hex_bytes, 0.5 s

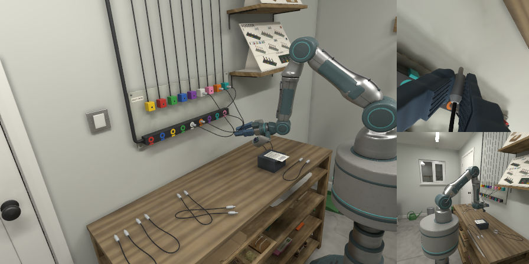R 169 499 1267, -91 21 37, -27 38 -88, 11. Base. Camera 716, -3 35 94, 100 9 0

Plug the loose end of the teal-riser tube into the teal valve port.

6F76889D698249B576FFA800800800
